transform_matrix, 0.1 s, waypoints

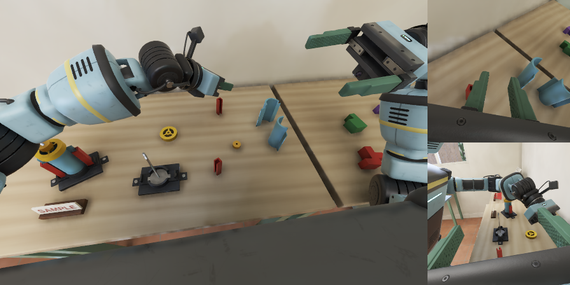R 417 -240 308, -1 100 -7, 99 2 14, 110. L 598 -103 162, 43 -72 -54, -84 -55 6, 30. Base. Head -8 54. Camera 185 -11 445, 58 -9 -81, -15 -99 0
right matrix: -0.137 0.990 -0.012 0.417 0.068 0.021 0.997 -0.240 0.988 0.136 -0.070 0.308; gripper: 0.110
left matrix: 0.338 -0.835 0.434 0.598 -0.424 -0.547 -0.722 -0.103 0.841 0.060 -0.538 0.162; gripper: 0.030
base: 0.000 0.000 0.000
head: -0.147 0.939

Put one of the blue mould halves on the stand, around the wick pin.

right matrix: -0.137 0.990 -0.011 0.417 0.067 0.021 0.998 -0.241 0.988 0.136 -0.069 0.308
left matrix: 0.372 -0.813 0.447 0.578 -0.385 -0.574 -0.723 -0.177 0.844 0.097 -0.527 0.166
head: -0.129 0.927
